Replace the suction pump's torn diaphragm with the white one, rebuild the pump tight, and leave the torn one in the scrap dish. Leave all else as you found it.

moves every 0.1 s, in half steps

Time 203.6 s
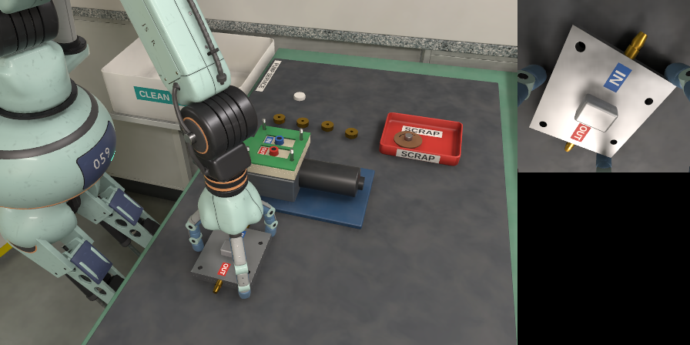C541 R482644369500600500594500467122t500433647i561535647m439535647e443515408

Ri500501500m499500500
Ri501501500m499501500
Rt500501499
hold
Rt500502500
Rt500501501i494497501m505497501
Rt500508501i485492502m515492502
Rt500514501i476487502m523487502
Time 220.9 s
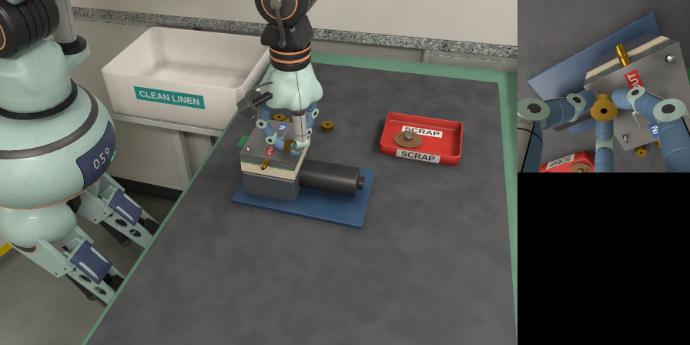C541 R505618403500600500487500599019t500483646i516508646m485509646e442503430

R500502500500606500500
R500502500500608500500
R500502500502606499500
R500502500502606499500
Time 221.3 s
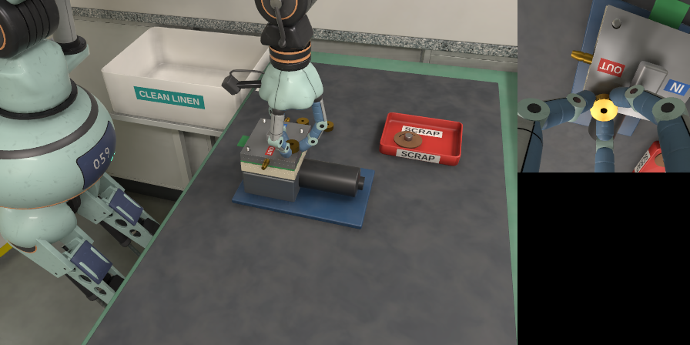C541 R505618403500600500553500585019t500483646i517506646m486510646e441503430

R500502500500608500500i477496488m517486488
R500502500500608500500
R500502500500606500500
R500502500500604500500
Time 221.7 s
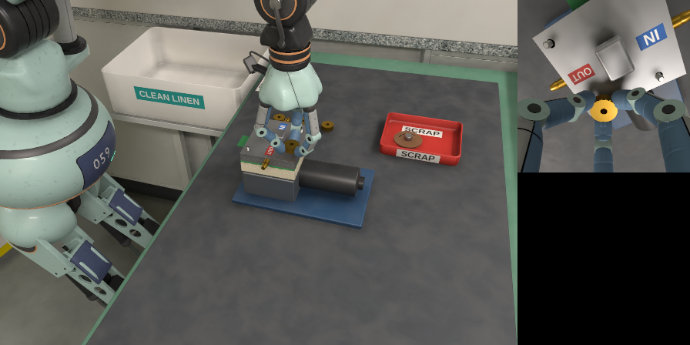C541 R505618403500600500599500511019t500483646i515509646m484508646e441503430

R500500500500606500500
R502500499500606500500
R500502497500606500500i480490488m520489488
R499502498502606499500
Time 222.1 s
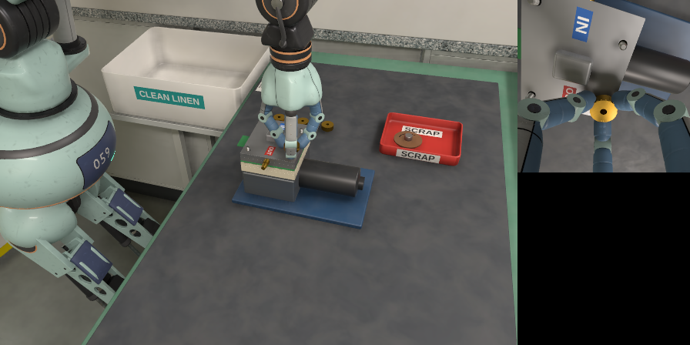C541 R505618403499600500577500437019t500483646i514509646m484508646e442503430

R499502498502604499500
R499502498500604500500
R500502500500604500500
R500502500500604500500
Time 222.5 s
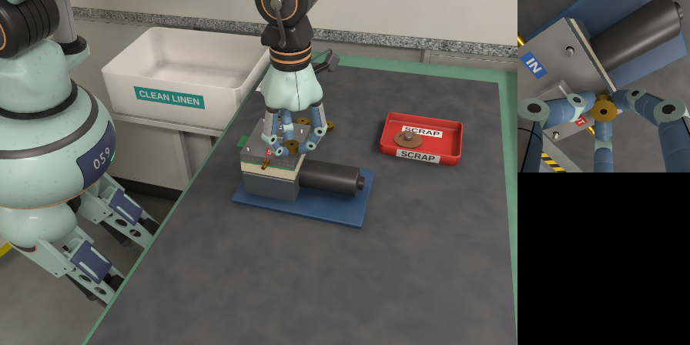C541 R506618403500600500510500400019t500483646i515508646m484508646e442503430

R499502498500606500500
R499502498500606500500
R500502500502604499500
R500502500502604499500
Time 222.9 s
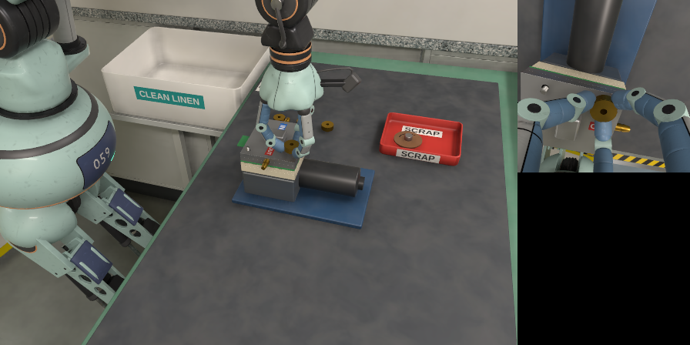C541 R506618403500600500436500423019t500483646i515508646m484508646e442503430

R500502500500606500500
R500502500500604500500
R498502501500606500500
R498502501500594500500
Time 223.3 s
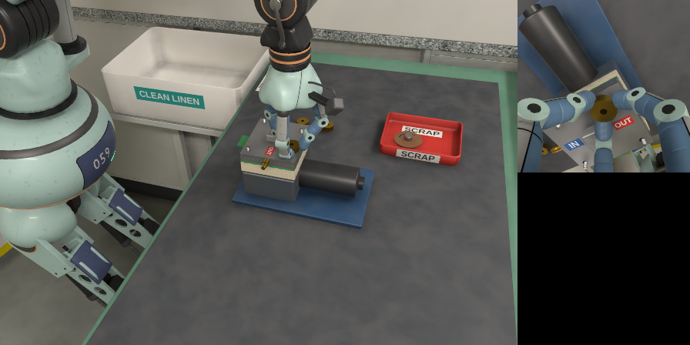C541 R505618403500600500400500493019t500482646i515508646m486510646e441503430

R500502500500556500500
R500502500500520500500i479494489m514483490
Ri478495488m512481490
hold
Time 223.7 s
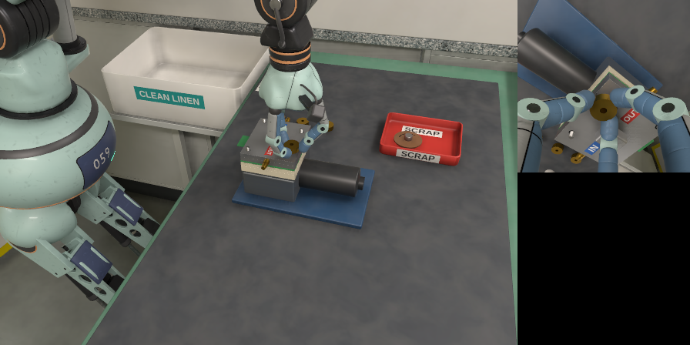C541 R505618403500600500402500518019t500482646i516506646m489513645e441503430

Rt500511495i485495493m509487494
R500498500499498498500t500503499i495499499m503496499
R500494500499486498500t500499500i501500500m499501500
R500488500500446500500t500497500i503502500m498503500
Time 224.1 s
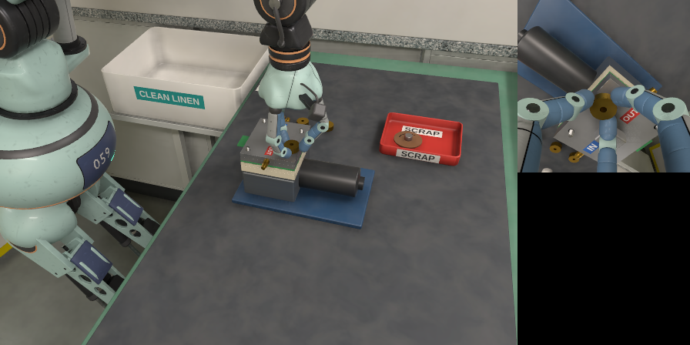C541 R505617403500600500401500513021t500481646i517507647m487512646e441503430

R500486500498408501500t500497499m498503499
R500490500499394498500
R500498500500390500500t500499500i502502500m497500500
R500500500500390500500t500499501i501503500m496498501
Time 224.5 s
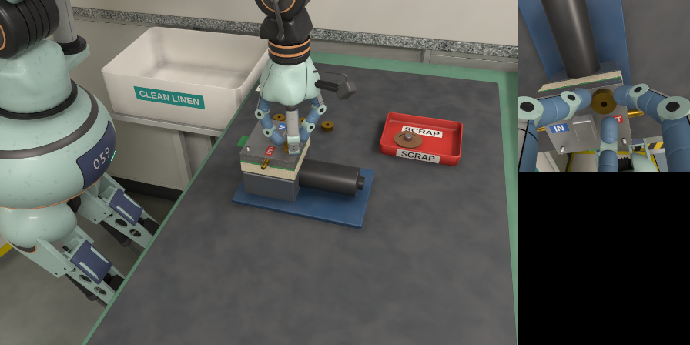C541 R505615403500600500413500451027t500478646i520508647m486515645e440502430

R500500500500388500500m496497501
R500500500500388500500i500502500m496498501
R500500500500390500500
R500500500499390498500i500501500
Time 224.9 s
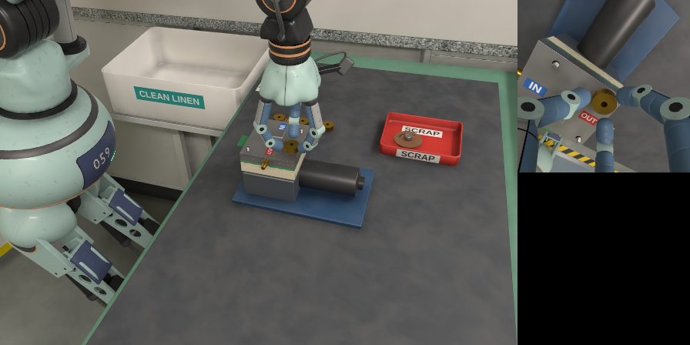C541 R505615403500600500488500401030t500477647i520511647m481512646e440502430

R500500500499390498500
R500500500498390501500t500499500
R502500499498388501500
R500502500500390500500
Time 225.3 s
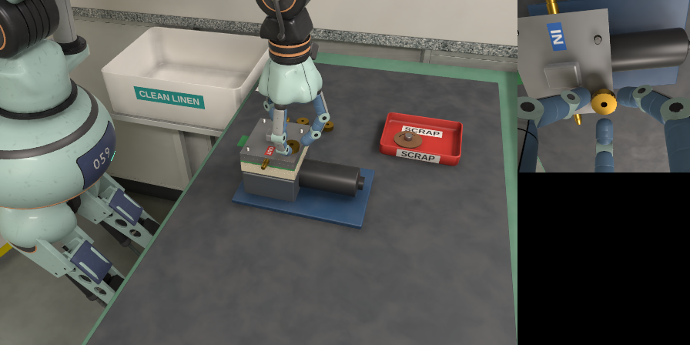C541 R505615403500600500566500425031t500476647i520511647m480512646e440502431

R500502500500390500500
R500500500500390500500
R500500500498390501500
R500500500498390501500
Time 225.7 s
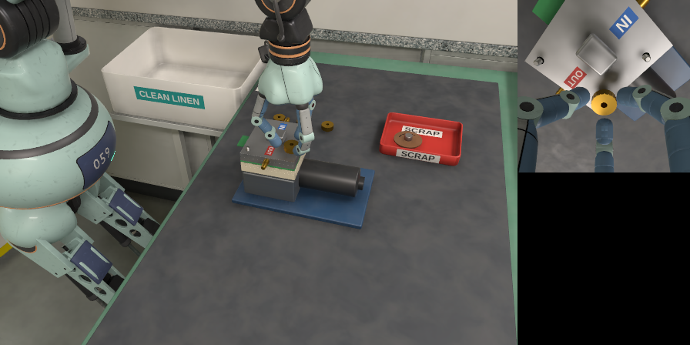C541 R505615403500600500599500488031t500476647i520512647m480512646e440502431

R500500500500390500500
R500500500500390500500
R500500500500392500500
R500500500498390501500
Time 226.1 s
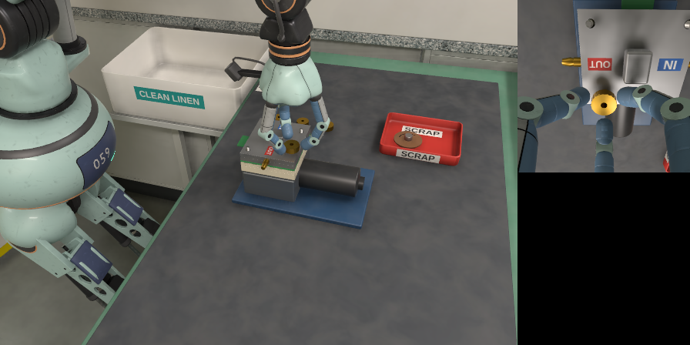C541 R505615403500600500568500573031t500476647i520512647m480512646e440502430

R500500500498390501500
R500500500500390500500
R500500500500390500500
R500500500500390500500
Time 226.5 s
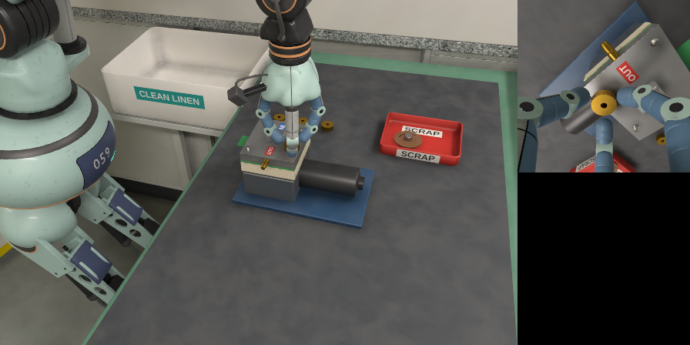C541 R505615403500600500492500600031t500476647i520512647m480512646e440502430

R500502500500390500500
R500508500499388498500
R500512500499402498500
R500510500500440500500
